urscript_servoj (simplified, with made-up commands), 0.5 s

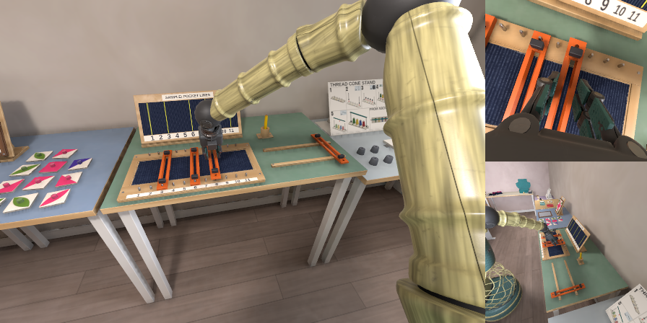R joints 132 13 39 99 102 42 72, 844 -11 59, 46 1 -89, 3 -100 0, 35. Torso joints 489. Base. Camera 137 -15 513, 80 -14 -59, -17 -99 0
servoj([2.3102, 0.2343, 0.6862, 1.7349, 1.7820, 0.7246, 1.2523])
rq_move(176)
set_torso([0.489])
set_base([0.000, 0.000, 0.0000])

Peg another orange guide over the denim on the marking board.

servoj([2.2982, 0.2281, 0.6764, 1.7367, 1.7634, 0.7102, 1.2703])
rq_move(198)
set_base([0.000, 0.000, 0.0002])
